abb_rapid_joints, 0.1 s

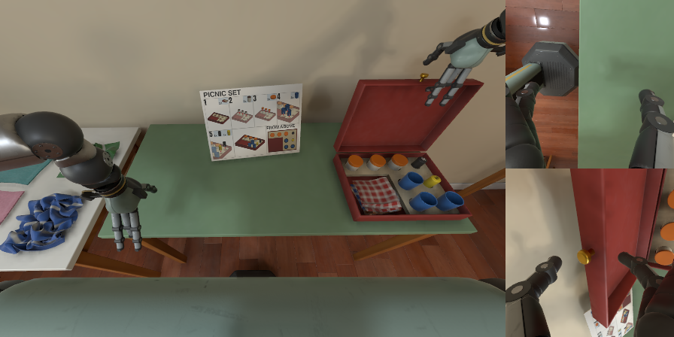R joints 122 50 -123 47 -66 22 -87, 718 -578 368, 51 -1 -86, -86 1 -51, 74, tips 0 -47 145, 23 102 129, 0 45 147, -23 103 129. L joints 117 73 -122 141 -81 0 -25, 337 323 153, 0 1 -100, 100 0 0, 126, tips 0 76 144, 23 -103 129, 0 -74 146, -23 -103 129. Torso joints 773. Base. Head 0 54. Camera 127 -1 670, 58 0 -81, 0 -100 0
T_ROB_R: MoveAbsJ [121.9,49.6,-123.2,47.0,-65.9,21.5,-87.3], vmax, fine, tool0;
T_ROB_R: g_MoveTo 74.0;
T_ROB_R: Set_thumb [0.0,-46.8,145.4];
T_ROB_R: Set_index [23.0,102.2,129.2];
T_ROB_R: Set_middle [0.0,45.0,146.8];
T_ROB_R: Set_ring [-23.0,102.8,129.1];
T_ROB_L: MoveAbsJ [116.8,72.9,-121.5,140.6,-80.8,0.4,-24.7], vmax, fine, tool0;
T_ROB_L: g_MoveTo 126.1;
T_ROB_L: Set_thumb [0.0,75.8,144.3];
T_ROB_L: Set_index [23.0,-102.9,129.0];
T_ROB_L: Set_middle [0.0,-74.2,146.5];
T_ROB_L: Set_ring [-23.0,-102.7,129.1];
Set_torso [773.1];
Set_base [0.0,0.0,0.0];
Set_head [-0.1,54.3];

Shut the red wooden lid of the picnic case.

T_ROB_R: MoveAbsJ [121.8,50.0,-123.0,47.7,-65.7,21.1,-87.0], vmax, fine, tool0;
T_ROB_R: g_MoveTo 74.3;
T_ROB_R: Set_thumb [0.0,-47.2,145.4];
T_ROB_R: Set_index [23.0,102.5,128.9];
T_ROB_R: Set_middle [0.0,45.3,146.8];
T_ROB_R: Set_ring [-23.0,102.6,128.7];
T_ROB_L: Set_thumb [0.0,75.6,144.4];
T_ROB_L: Set_index [23.0,-102.8,129.0];
T_ROB_L: Set_middle [0.0,-74.1,146.6];
T_ROB_L: Set_ring [-23.0,-102.2,129.2];
Set_base [0.0,-0.1,0.0];
